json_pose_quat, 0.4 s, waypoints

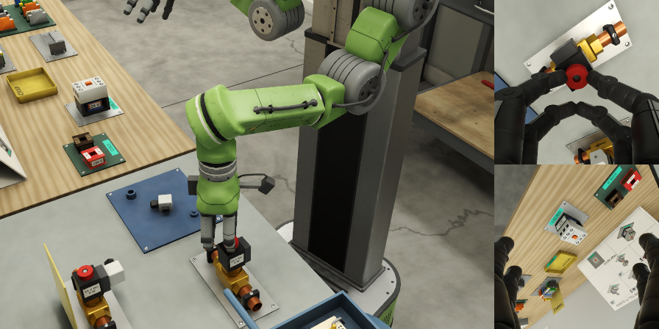R 196 -422 271, 46 -22 -86, 84 43 34, 126, tips 18 -74 147, 18 74 147, -18 74 147, -18 -74 147. L 516 144 117, 1 0 -100, 76 65 1, 18, tips 19 17 146, 18 -17 146, -18 -6 142, -18 6 142. Base. Camera 1005 664 830, -58 -54 -61, -68 73 0
{"right": {"position": [0.196, -0.422, 0.271], "rotation": [0.261, 0.530, 0.806, 0.036], "gripper": 0.126, "thumb": [0.018, -0.074, 0.147], "index": [0.018, 0.074, 0.147], "middle": [-0.018, 0.074, 0.147], "ring": [-0.018, -0.074, 0.147]}, "left": {"position": [0.516, 0.144, 0.117], "rotation": [0.002, 0.419, 0.908, 0.003], "gripper": 0.018, "thumb": [0.019, 0.017, 0.146], "index": [0.018, -0.017, 0.146], "middle": [-0.018, -0.006, 0.142], "ring": [-0.018, 0.006, 0.142]}, "base": [0.000, 0.000, 0.000]}

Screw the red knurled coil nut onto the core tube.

{"right": {"position": [0.196, -0.421, 0.271]}, "left": {"position": [0.501, 0.141, 0.117], "rotation": [0.002, 0.786, 0.619, 0.001], "gripper": 0.003, "thumb": [0.019, 0.005, 0.141], "index": [0.018, 0.002, 0.138], "middle": [-0.018, 0.001, 0.139], "ring": [-0.018, -0.002, 0.138]}}
